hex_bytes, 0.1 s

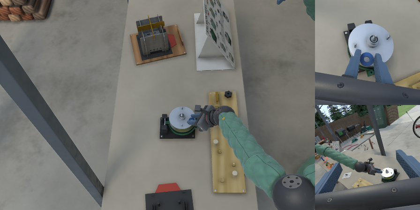R 333 923 1090, -74 7 -66, -66 12 75, 110. L 16 1338 791, -62 69 38, 52 0 86, 27. Camera 1484, -9 83 55, 99 10 0

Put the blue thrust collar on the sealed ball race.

8008017FD7FF8008000008CE81E85D7FF800801CA5
